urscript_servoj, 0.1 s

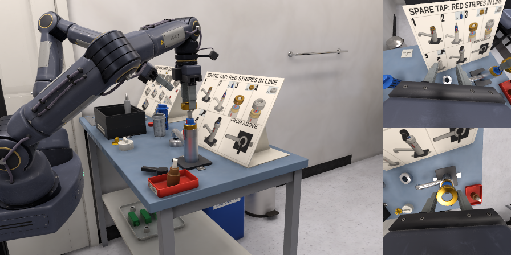R joints 5 50 61 63 -57 102 -142, 536 -76 198, 1 0 -100, 13 -99 1, 49. L joints 34 10 61 114 109 -35 59, 515 143 229, 76 -9 -64, -11 -99 1, 44. Torso joints 461. Base. Camera 321 -995 377, 23 94 -26, 97 -24 -4
servoj([0.0828, 0.8795, 1.0721, 1.1065, -0.9946, 1.7784, -2.4765]) # right
rq_move(141) # right
servoj([0.5976, 0.1711, 1.0649, 1.9900, 1.8991, -0.6186, 1.0379]) # left
rq_move(152) # left
set_torso([0.461])
set_base([0.000, 0.000, 0.0000])

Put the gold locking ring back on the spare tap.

servoj([0.1193, 0.9129, 1.0857, 1.1653, -1.0140, 1.7351, -2.4494]) # right
rq_move(163) # right
servoj([0.6206, 0.1602, 1.0644, 1.9878, 1.9205, -0.6005, 1.0053]) # left
